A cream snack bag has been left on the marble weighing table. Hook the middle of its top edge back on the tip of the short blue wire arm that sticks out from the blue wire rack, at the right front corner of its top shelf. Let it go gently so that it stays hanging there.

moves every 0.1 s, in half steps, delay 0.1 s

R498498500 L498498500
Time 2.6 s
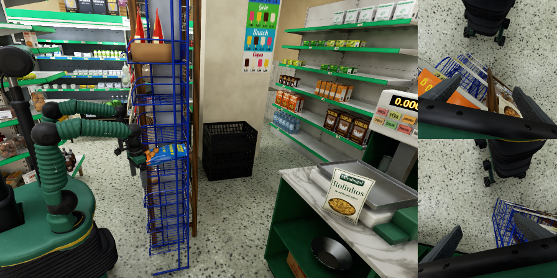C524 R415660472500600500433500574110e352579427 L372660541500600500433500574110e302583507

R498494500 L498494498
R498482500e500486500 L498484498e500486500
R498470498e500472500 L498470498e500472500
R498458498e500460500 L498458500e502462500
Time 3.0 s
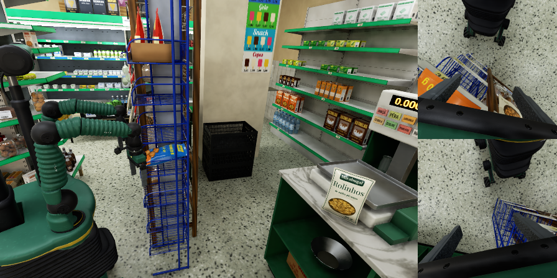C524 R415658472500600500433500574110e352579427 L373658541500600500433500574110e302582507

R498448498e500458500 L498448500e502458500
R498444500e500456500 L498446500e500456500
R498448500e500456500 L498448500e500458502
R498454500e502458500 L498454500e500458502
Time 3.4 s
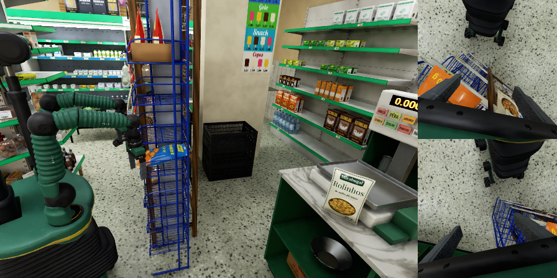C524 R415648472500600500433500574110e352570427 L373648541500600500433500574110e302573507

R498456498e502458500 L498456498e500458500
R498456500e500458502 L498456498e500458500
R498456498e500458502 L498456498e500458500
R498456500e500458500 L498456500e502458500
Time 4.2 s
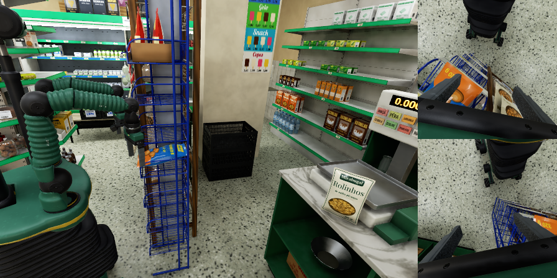C524 R415630472500600500433500574110e352552427 L373630541500600500433500574110e302555507

R498460500e502458502 L498462498e502458500
R498470500e502460502 L498472498e502460500
Re502476502 L498484498e502476500
R498494498
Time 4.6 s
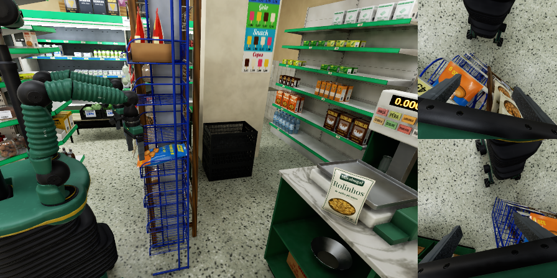C524 R415623472500600500432500574110e352543427 L373623541500600500433500574110e302546507

L498496500
hold
hold
hold
B498498500
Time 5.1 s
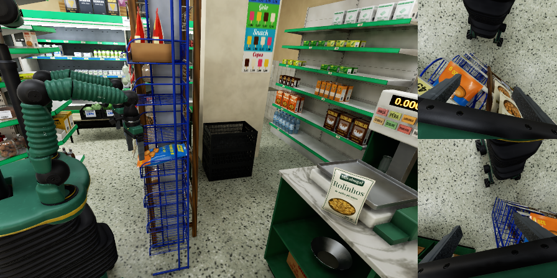C524 R415623472500600500433500574110e352542427 L373623541500600500433500574110e303545507

B494493500
B488486499
B483479499
B478472499
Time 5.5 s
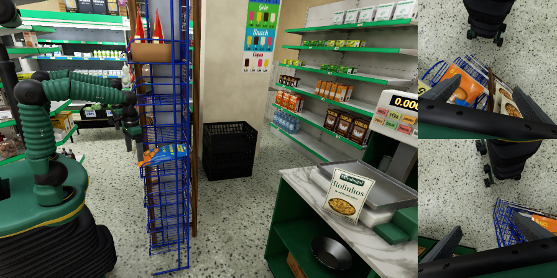C524 R414623468500600499433501574110e352542423 L372623537500600499433501574110e303545503

B473467499
B468462498
B464458498
B461454498
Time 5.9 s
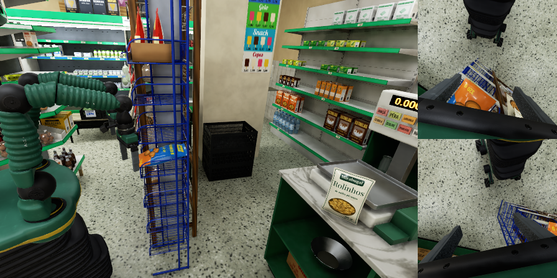C524 R416623446500600500433500574110e353542405 L374623515500600500433500574110e304545484

B459452498
B457449498
B456448497
B456447497
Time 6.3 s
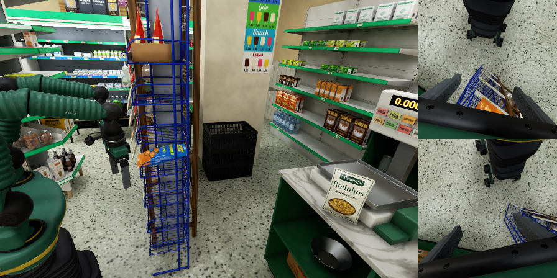C524 R417623417500600500433500575110e353542377 L375623486500600500433500575110e305545457

B456448498
B457449498
B459452498
B462455498
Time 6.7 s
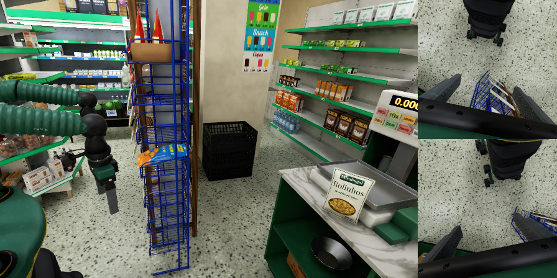C524 R418623386500600500434500575110e354542346 L377623455500600500434500575110e306545427

B465458498
B469463498
B474468498
B478474499
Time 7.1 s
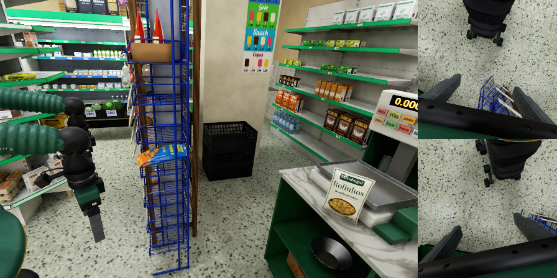C524 R419623362500600500434500576110e355542322 L378623431500600500435500576110e307545402

B483480499
B489487499
B495493500
B500498499
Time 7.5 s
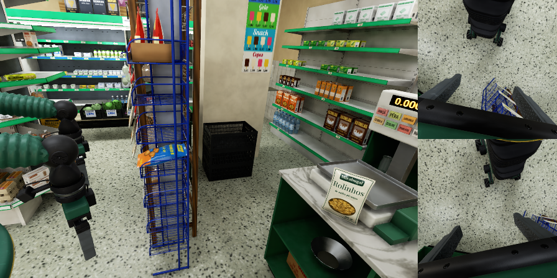C524 R419623351500600500435500576110e355542309 L379623421500600500435500576110e308545390

B506500497
B513499495
B519498492
B525498489
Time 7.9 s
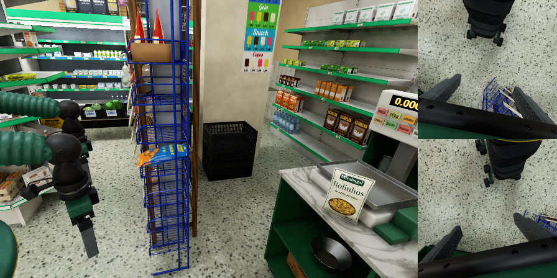C524 R421622353500600500435500576110e357542310 L382623423500600500435500576110e310545391

B531497487
B536496484
B541496482
B547496480
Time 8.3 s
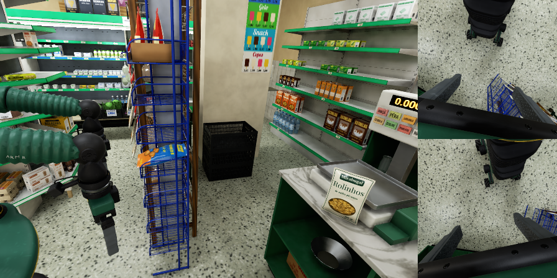C524 R435623356500600500439500579110e367542315 L398623427500600500439500579110e324545399

B552495478
B555494476
B559493474
B563493472
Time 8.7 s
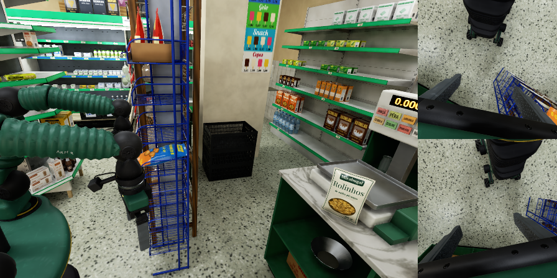C524 R455623360500600500445500583110e384542324 L424623434500600500445500583110e347545410

B565493471
B567493470
B570492469
B571492469
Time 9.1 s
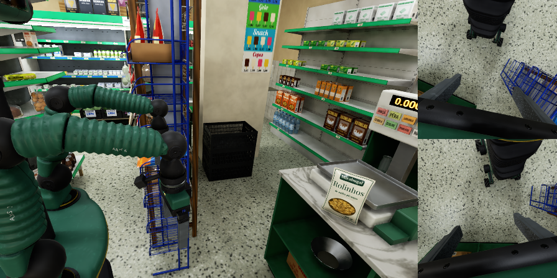C524 R482623363500600500453500588110e407542333 L457623440500600500453500588110e377545422

B571492469
B572492468
B572492468
B570492469
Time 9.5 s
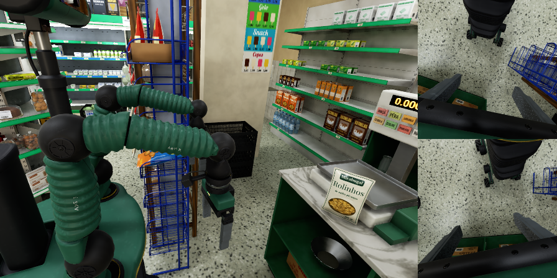C524 R510623363500600500461500592110e433542341 L494623442500600500461500592110e412545433

B569492470
B567492471
B565493472
B562493473
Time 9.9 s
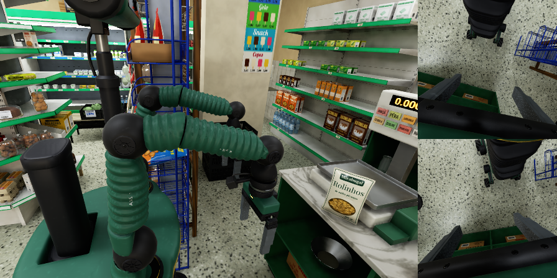C524 R538623361500600500470500595110e459542346 L529623441500600500470500595110e447545439

B558494474
B554494476
B550495478
B545495480
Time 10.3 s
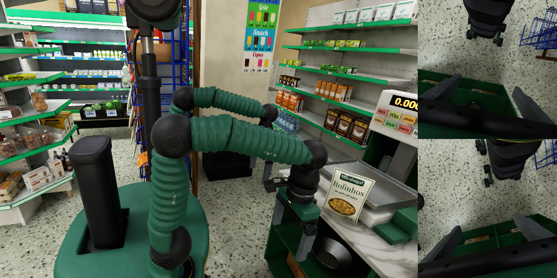C524 R561623357500600500478500597110e481542349 L557623438500600500478500597110e476545442

B540496482
B535496485
B529497487
B523498490
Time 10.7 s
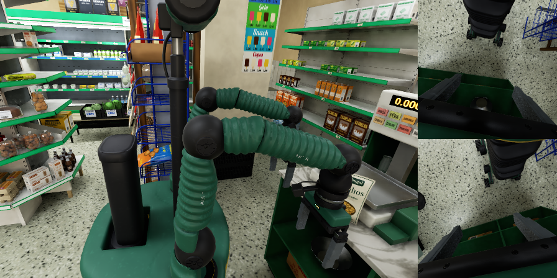C524 R576623353500600500483500598110e497542349 L577623434500600500483500598110e497545443

B518499492
B512499495
hold
hold
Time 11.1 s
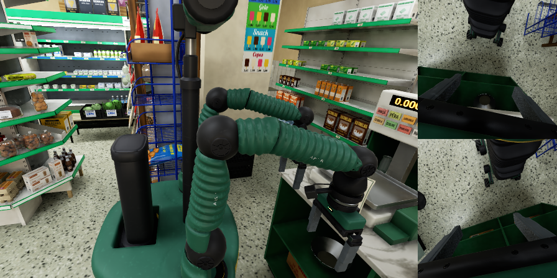C524 R582623352500600500485500599110e504542349 L585623432500600500485500599110e507545443

hold
hold
hold
hold
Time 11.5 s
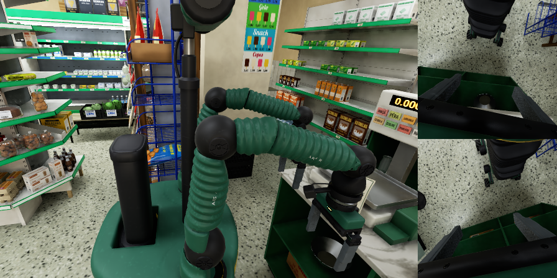C524 R581623352500600500485500599110e504542349 L584623432500600500485500599110e507545443

hold
hold
L502498502490488503500
L510500501480478505497
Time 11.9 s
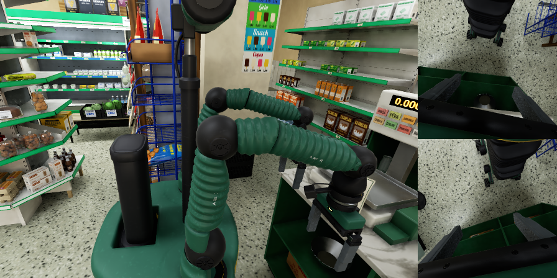C524 R581623352500600500485500599110e504542349 L584623432500600499484501599110e507545443

L514500503476474508500
L514500503474472508496
L514500503474472506500
L512500503474472506500
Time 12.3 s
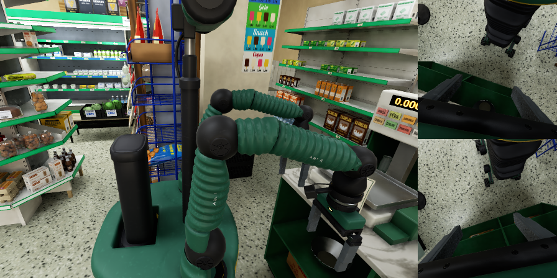C524 R581623352500600500485500599110e504542349 L587623432496598481464516592106e512547445

L512498501476472506500
L514498503476472506497
L516498503474472506500
L516498503474474506500
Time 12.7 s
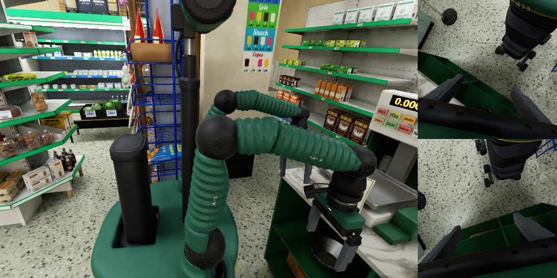C524 R581623352500600500485500599110e504542349 L591624433498593464445529578103e515548448

L514498503476474508500
L514498503476472508497
L516498501474472506507
L516498503474472506500
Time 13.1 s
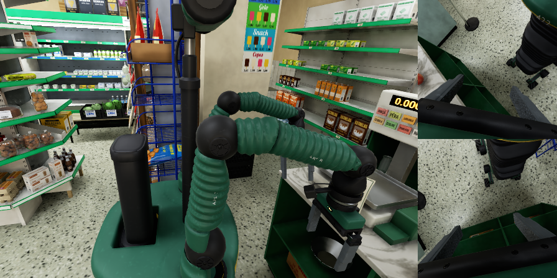C524 R581623352500600500485500599110e504542349 L595624433502585447429538559100e518550451

L516496505476472506500
L516496505476472506497
L516498503474474506507
L518496503474474506507
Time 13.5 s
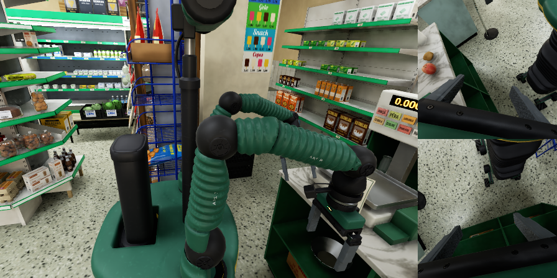C524 R581623352500600500485500599110e504542349 L599624434510574434418544536097e520551454

L518496505476472508500
L516496505476472508508
L516496505476472506500
L518496505476472506500
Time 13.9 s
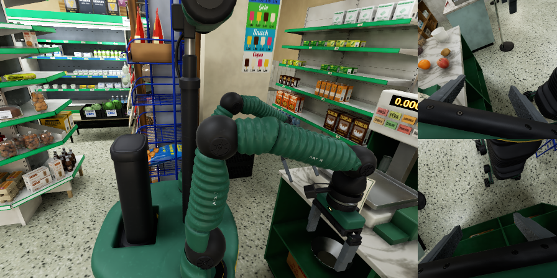C524 R581623352500600500485500599110e504542349 L603624435521562425410543511094e521552457

L518496507476472506500
L518496507474472506497
L518496507474472506500
L518496507476474506500
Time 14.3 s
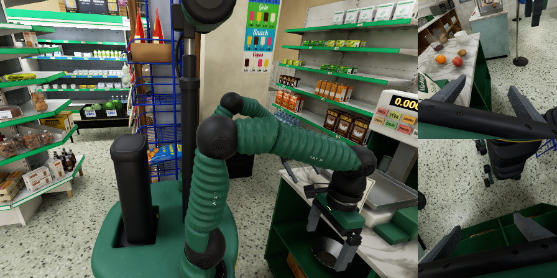C524 R581623352500600500485500599110e504542349 L607623437535549420409538484091e522552460

L518496507476474508500
L518496507476472508497
L518496507476472506507
L519496509476472506500
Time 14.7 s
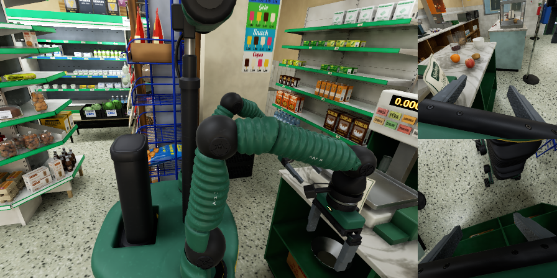C524 R581623352500600500485500599110e504542349 L612623438548538421413529460088e522553461

L519496509476472506500
L519496509476472506497
L519496509474472508500
L519498509474472508497
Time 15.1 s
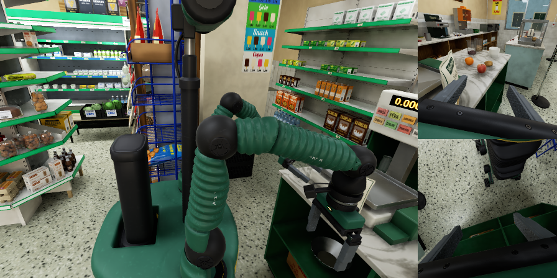C524 R581623352500600500485500599110e504542349 L616623440563526427422516439085e522553462

L519498511476472506500
L517498511478474505500
L509498507486484503500
L502496502
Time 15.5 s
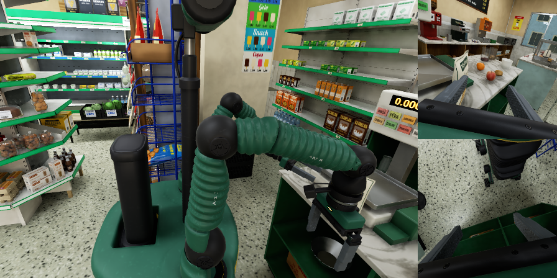C524 R581623352500600500485500599110e504542349 L621623443575518436435501424083e522553462

hold
hold
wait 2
L496496498
L494494498
